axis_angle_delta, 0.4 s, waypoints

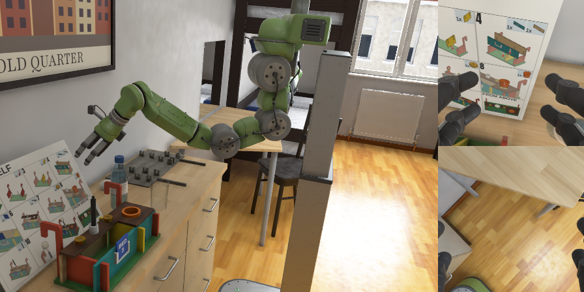R 161 -722 225, 34 -28 -90, -71 -71 -5, 126, tips 18 -74 147, 18 74 147, -18 74 147, -18 -74 147. L 586 409 245, 59 10 -80, 16 -99 0, 65, tips 19 41 147, 18 -40 147, -18 -40 147, -18 40 147. Base. Camera -89 1394 686, 24 -92 -32, -96 -28 9

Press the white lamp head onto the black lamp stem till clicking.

right position: 0.0 0.0 0.0; thumb: 0.0 0.0 0.0; index: 0.0 0.0 0.0; middle: 0.0 0.0 0.0; ring: 0.0 0.0 0.0
left position: 5.9 -11.7 -7.2; rotation: -0.14 0.92 -0.37 11.7; thumb: 0.0 0.0 0.0; index: 0.0 0.0 0.0; middle: 0.0 0.0 0.0; ring: 0.0 0.0 0.0
base: 0.0 0.0 0.0
